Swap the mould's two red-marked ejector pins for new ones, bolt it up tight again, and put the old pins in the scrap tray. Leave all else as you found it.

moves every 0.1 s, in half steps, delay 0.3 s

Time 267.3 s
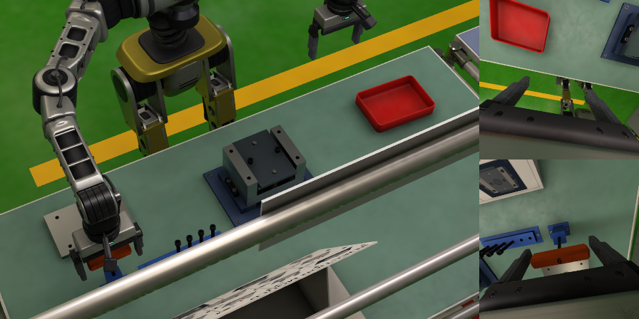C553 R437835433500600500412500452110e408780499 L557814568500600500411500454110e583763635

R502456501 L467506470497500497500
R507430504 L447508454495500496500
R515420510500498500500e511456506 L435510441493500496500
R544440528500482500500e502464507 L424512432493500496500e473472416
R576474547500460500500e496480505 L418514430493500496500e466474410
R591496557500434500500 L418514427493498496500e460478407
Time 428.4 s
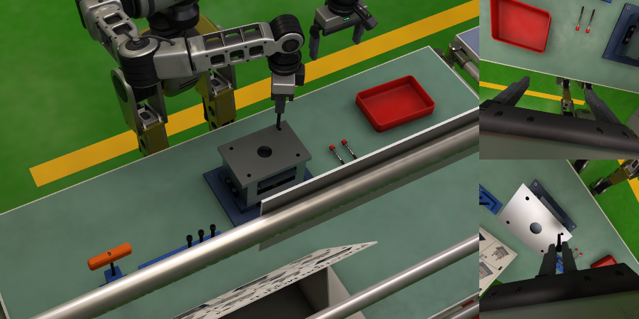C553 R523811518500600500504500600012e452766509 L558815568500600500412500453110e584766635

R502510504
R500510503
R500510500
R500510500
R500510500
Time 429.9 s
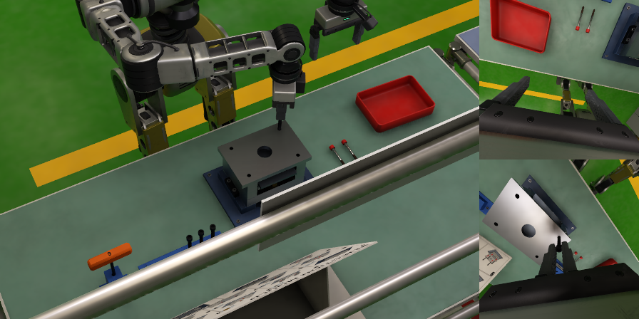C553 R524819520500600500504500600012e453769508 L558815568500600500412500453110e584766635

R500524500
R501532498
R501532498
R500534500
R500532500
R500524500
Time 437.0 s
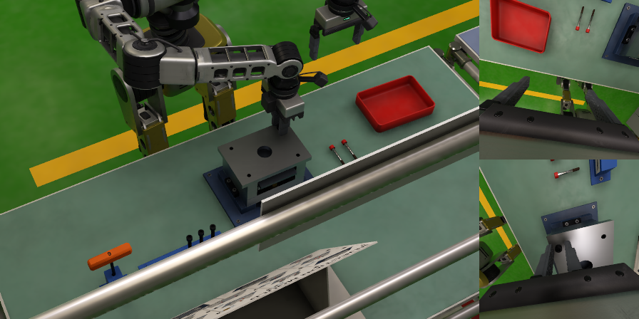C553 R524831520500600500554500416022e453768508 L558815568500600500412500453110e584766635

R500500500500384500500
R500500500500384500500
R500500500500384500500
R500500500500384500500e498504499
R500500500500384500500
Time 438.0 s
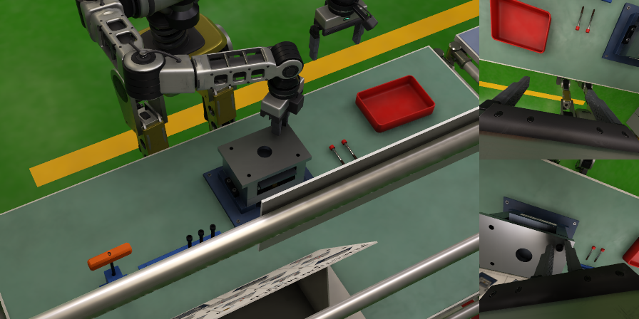C553 R524830520500600500543500590022e453774507 L558815568500600500412500453110e584766635

hold
R500500500500516500478
R500500500500538500500
R500500500500570500500
R500500497500600500500
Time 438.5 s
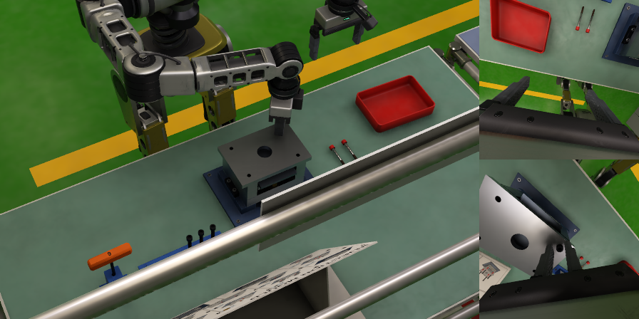C553 R524831520500600500514500599022e453775507 L558815568500600500412500453110e584766635

R500500497500614500500e502482504
R501500498499616502500
R501500498499616502500
R501500498500616500500
R501500498498616499500
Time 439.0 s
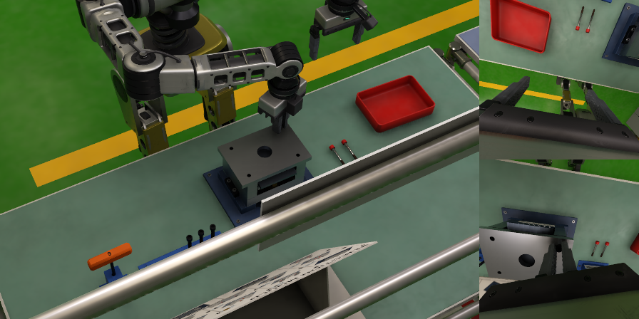C553 R524831520500600500573499568012e453773507 L558815568500600500412500453110e584766635

R501500498498616499500
R501500498500616500500
R501500498500618500500
R501500498498618499500e501480506
R501500498498616499500
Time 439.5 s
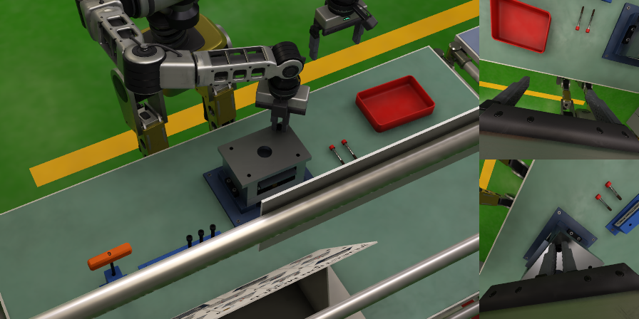C553 R524831520500600500595500469012e453771508 L558815568500600500412500453110e584766635

R501500498500616500500
R501500498499616502500
R503500497499616502500
R503500497498616499500
R501500496498616499500e502476510
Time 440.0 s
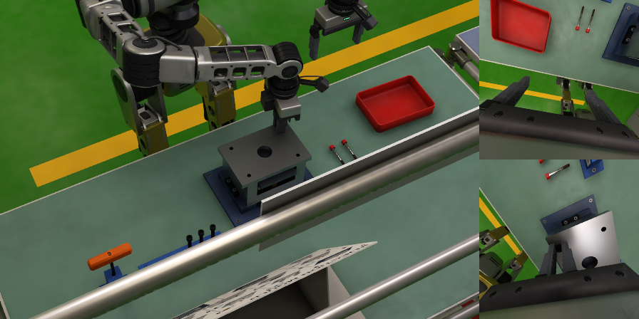C553 R524831520500600501519501402012e454767509 L558815568500600500412500453110e584766635

R501500496498616499500
R501500496497616500500
R501500496499616502500
R501500496500618500500
R501500496497618500500
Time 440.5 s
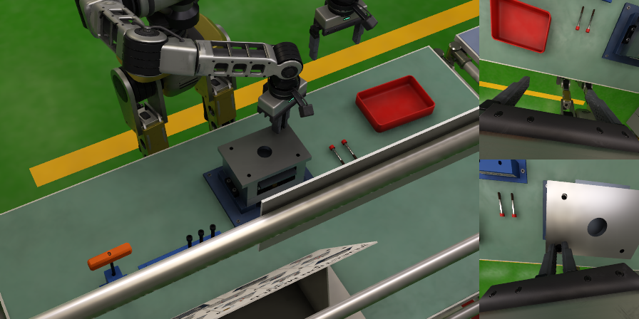C553 R524831520500600501423501436012e454762511 L558815568500600500412500453110e584766635

R501500496497616500500
R501500496500616500500e508472519
R501500496500616500500
R501500496497608500500
R501500496497570500500
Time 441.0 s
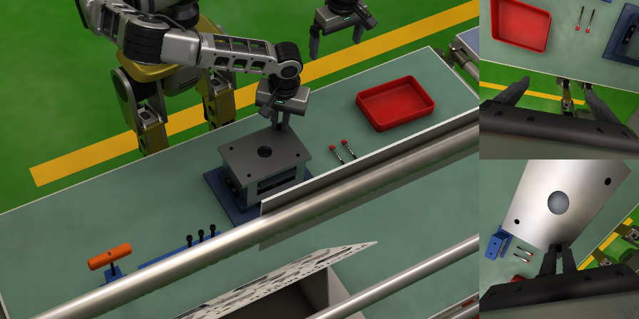C553 R524831520500600500407500536012e455757514 L558815568500600500412500453110e584766635

hold
hold
hold
R500500500500500500500
hold
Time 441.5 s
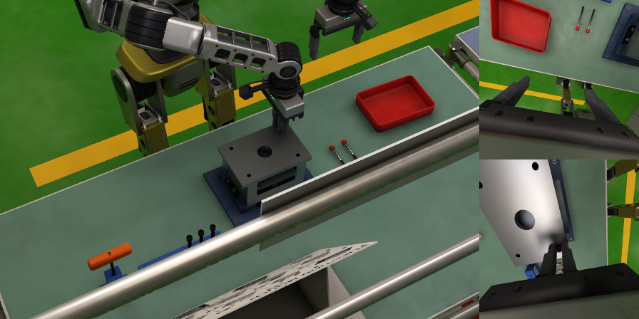C553 R524831520500600500455500589012e456752518 L558815568500600500412500453110e584766635

hold
hold
R500500497500484500510
R501500496500462500500
R500500497500430500500
R500500500500402500500
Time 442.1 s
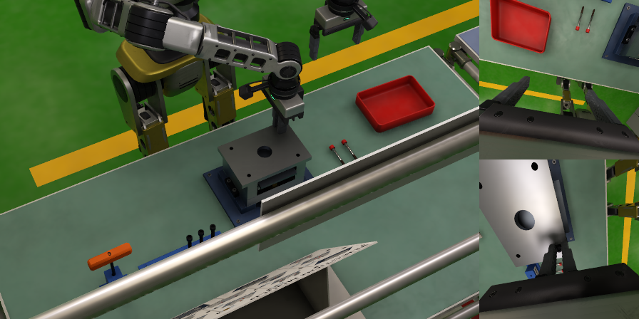C553 R524831520500600500454500589017e456752518 L558815568500600500412500453110e584766635

R499500502500386500500
R500500500500384500500
R500500500500384500500
R500500500500384500500
R502500501500382500500
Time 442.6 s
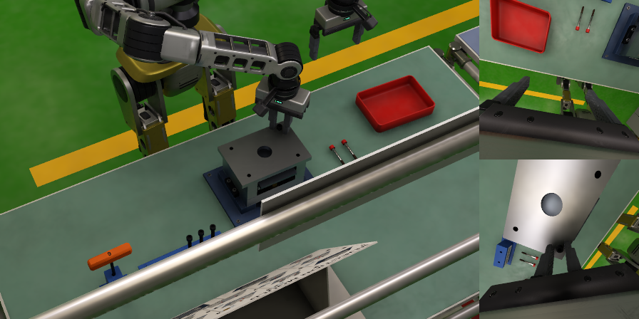C553 R524831520500600500405500531022e455756514 L558815568500600500412500453110e584766635

R500500500500384500500
R500500500500384500500e498514493
R500500500500384500500
R500500500500384500500
R500502500500384500500
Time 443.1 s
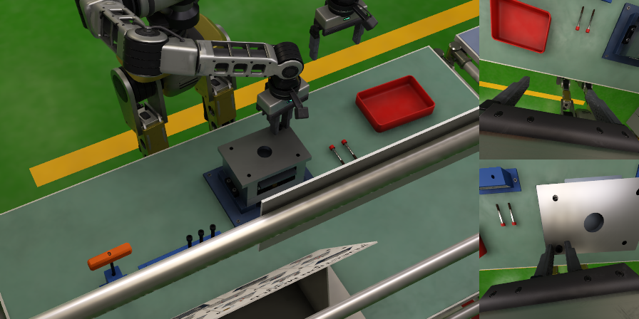C553 R524831520500600500427500432022e454762511 L558815568500600500412500453110e584766635

R500500500500382500500
R500500500502384501500
R500500500502384501500e498512496
R500500500500384500500
R500498500500384500500
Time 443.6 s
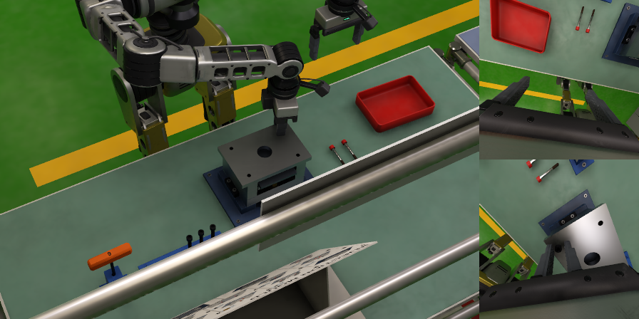C553 R524831520500600500525500403022e454767509 L558815568500600500412500453110e584766635

R500500500500384500500
R500502500500384500500
R502500501502382501500
R500500500502382501500e503506500
R500500500500384500500
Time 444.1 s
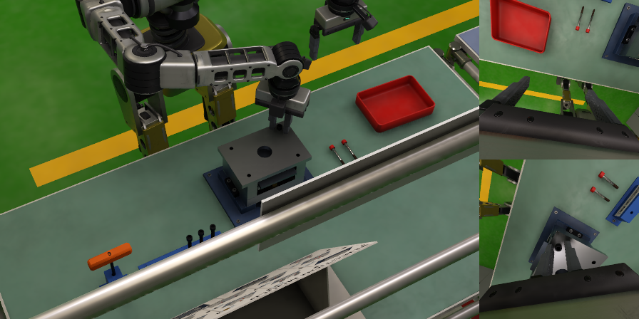C553 R524831520500600500597500475022e454771508 L558815568500600500412500453110e584766635

R500500500500384500500
R500500500500384500500
R500500500500384500500
R499500502500392500500
R500500500500430500500
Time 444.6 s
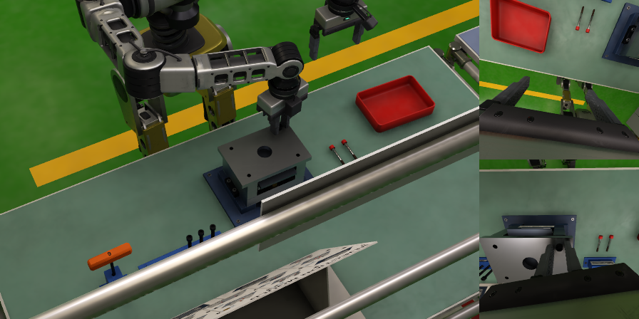C553 R525831520500600500569500573022e454773507 L558815568500600500412500453110e584766635

hold
R500500500
hold
R500500500500502500478
R500500500500514500500
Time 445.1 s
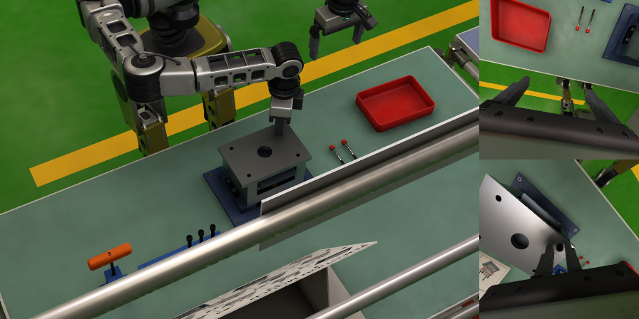C553 R524831520500600500513500599022e453776507 L558815568500600500412500453110e584766635

R500500500500536500500
R500500497500570500500
R500500497500598500500e500486503
R500500497500614500500
R500500497500618500500
R500500497500618500500
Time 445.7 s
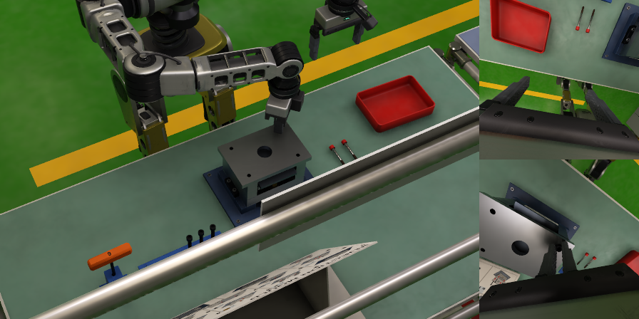C553 R524831520500600500539500592012e453775507 L558815568500600500412500453110e584766635

R501500498500616500500
R501500498500616500500
R501500498500618500500e502484504
R501500498497618500500
R501500498497618500500
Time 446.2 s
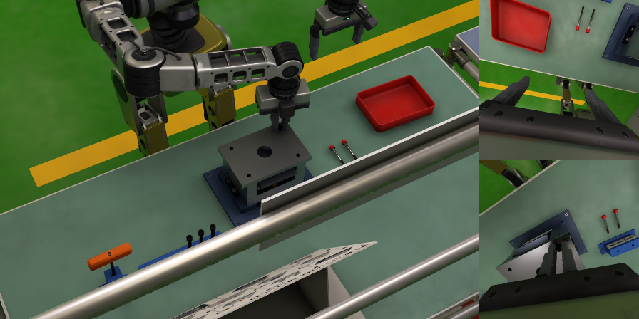C553 R524831520500600500597500523012e453772507 L558815568500600500412500453110e584766635

R501500498500616500500
R501500498500616500500
R501500498498616499500e502480507
R503500497498618499500
R503500497498618499500
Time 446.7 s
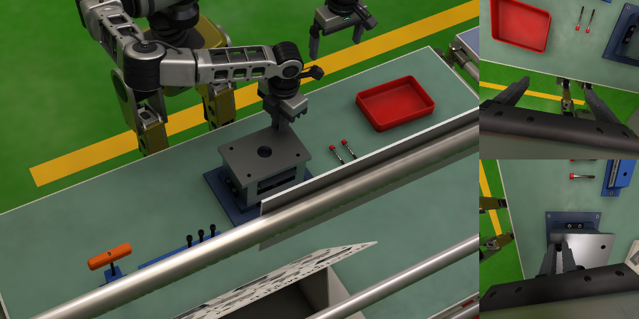C553 R524831520500600500559500419012e454769508 L558815568500600500411500453110e584766635

R503500497498616499500
R503500497500616500500
R503500497500616500500e504476511
R501500496497616500500
R501500496497616500500
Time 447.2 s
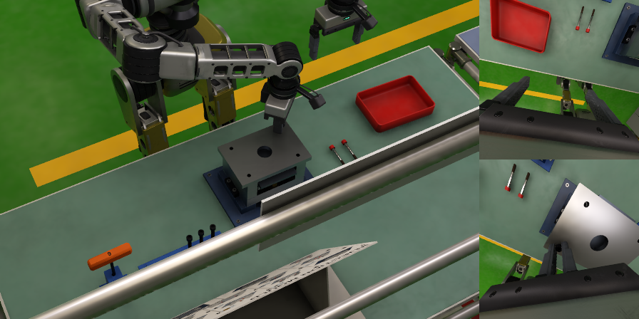C553 R524831520500600500457500410012e454765510 L558815568500600500412500453110e584766635

R501500496497618500500
R501500496500618500500
R501500496500616500500
R501500496497616500500
R501500496497616500500
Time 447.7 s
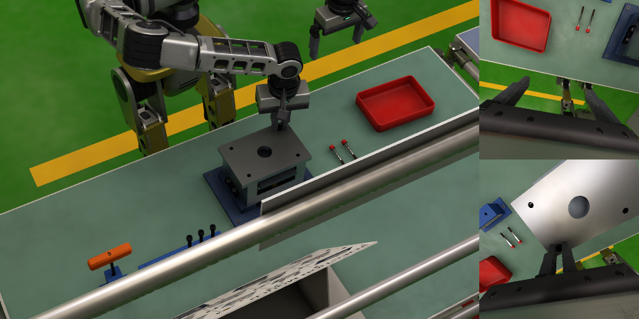C553 R524831520500600500400500494012e455759513 L558815568500600500412500453110e584766635

R501500496499608502500e506472521
R501500496500570500500
hold
hold
hold
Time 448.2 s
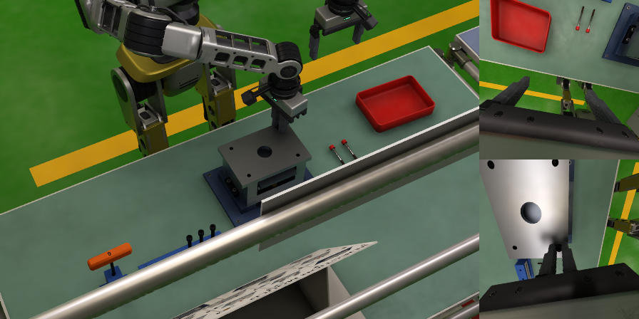C553 R524831520500600500444500583012e456753516 L558815568500600500412500453110e584766635

R500500500500500500500
hold
hold
hold
R500500497500484500510
R501500496498464499500
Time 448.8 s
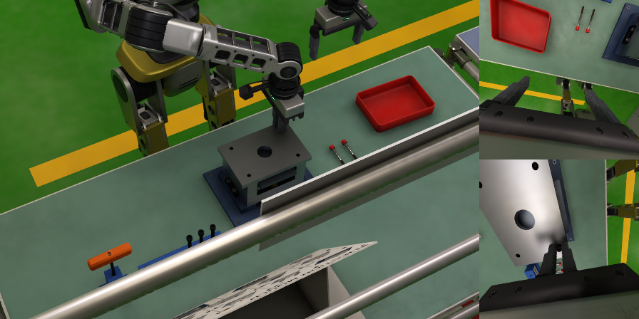C553 R524831520500600501455499589012e456752517 L558815568500600500411500453110e584766635

R500500497500430500500
R499500502500400500500
R500500500500386500500
R500500500500384500500
R500500500500384500500
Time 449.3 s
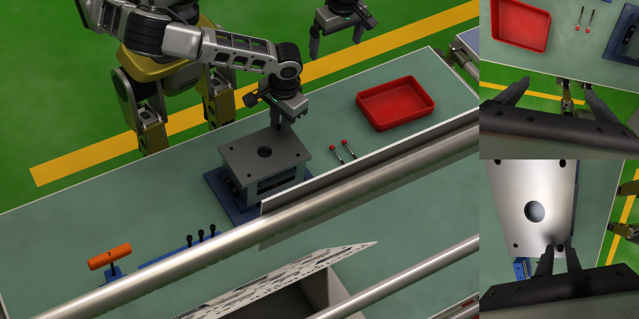C553 R524831520500600500425500567022e456754516 L558815568500600500412500453110e584766635

R500500500500384500500
R500500500500384500500
R500500500500384500500
R500500500500384500500e499514494
R500500500500384500500
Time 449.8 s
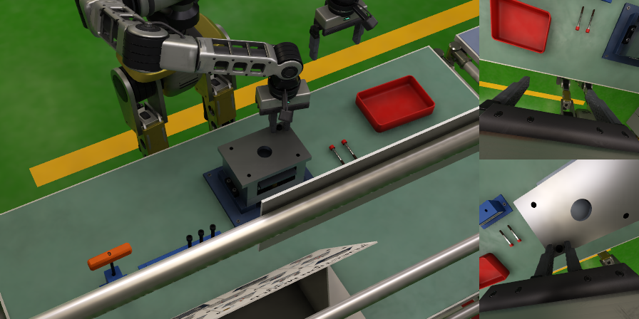C553 R524831520500600500406500467022e454760512 L558815568500600500412500453110e584766635

R500500500500384500500
R500500500500384500500
R500500500500384500500
R500500500500382500500
R500500500500382500500
